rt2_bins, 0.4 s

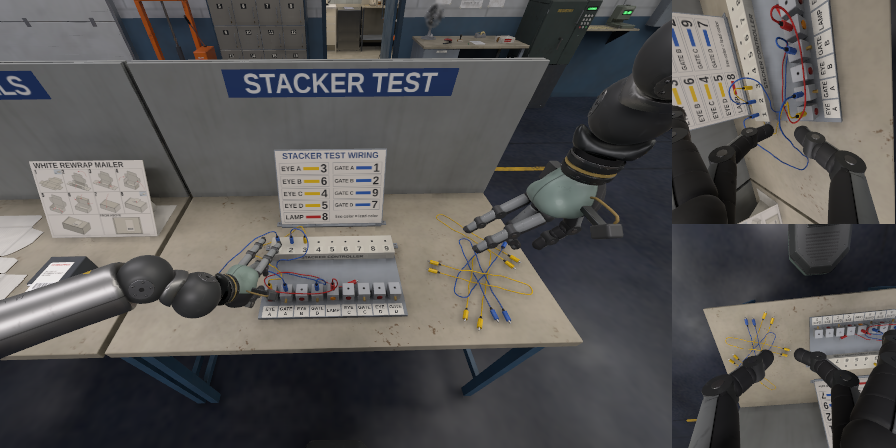R 440 -346 438, 0 0 -100, 0 100 0, 23, tips 0 -21 145, 23 103 129, 0 19 146, -23 103 129. L 505 191 209, 60 -21 -77, -73 25 -64, 23, tips 0 21 145, 23 -103 129, 0 -20 147, -23 -103 129. Base. Head 0 45. Camera 133 0 792, 71 0 -71, 0 -100 0

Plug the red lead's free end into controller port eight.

0 130 128 127 128 128 128 209 128 128 128 128 128 128 128 128 128 128 128 128 132 128 114 128 128 128 207 128 128 128 128 128 128 128 128 128 128 128 128 128 128 128 128 128
